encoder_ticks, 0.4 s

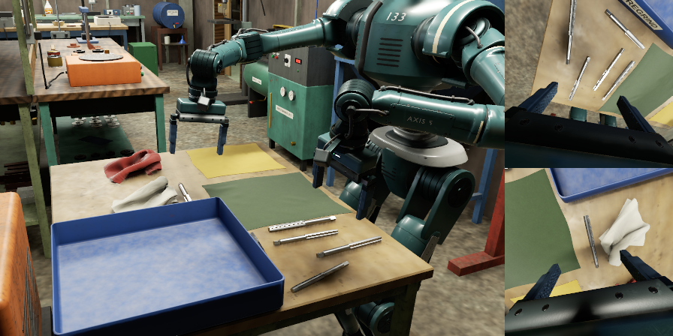R joints 79 17 -83 71 72 -86 -34, 571 -77 140, 13 -1 -99, 99 -5 13, 110. L joints 45 64 -48 112 85 -92 55, 387 277 134, -9 -21 -97, 24 -95 18, 110. Torso joints 433. Base. Camera 873 958 518, -37 -85 -37, -92 40 2
2941,2246,1107,2854,2867,1073,1660,110,2555,2771,1499,3325,3014,999,2673,110,433,0,0,2048

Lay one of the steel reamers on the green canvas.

2942,2246,1107,2854,2867,1073,1660,110,2717,2609,1315,3340,2942,963,2758,110,433,0,0,2048
